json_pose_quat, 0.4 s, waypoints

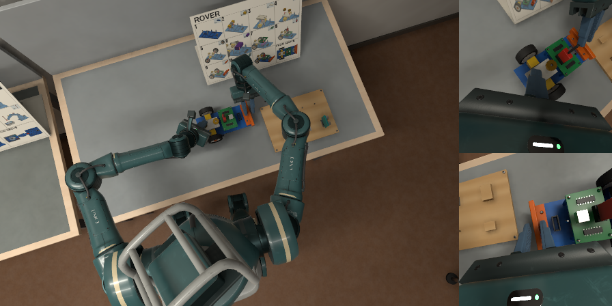R 486 -291 864, -56 -1 -83, -2 100 1, 19. L 477 -104 902, 46 -45 -77, -71 -71 0, 0. Base. Camera 156 -105 2008, 16 -5 -99, -29 -96 0
{"right": {"position": [0.486, -0.291, 0.864], "rotation": [0.293, 0.011, -0.956, 0.000], "gripper": 0.019}, "left": {"position": [0.477, -0.104, 0.902], "rotation": [0.131, 0.868, -0.359, 0.317], "gripper": 0.000}, "base": [0.000, 0.000, 0.000]}

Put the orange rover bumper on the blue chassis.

{"right": {"position": [0.487, -0.291, 0.868], "rotation": [0.291, 0.009, -0.957, 0.004], "gripper": 0.022}, "left": {"position": [0.475, -0.102, 0.908]}}
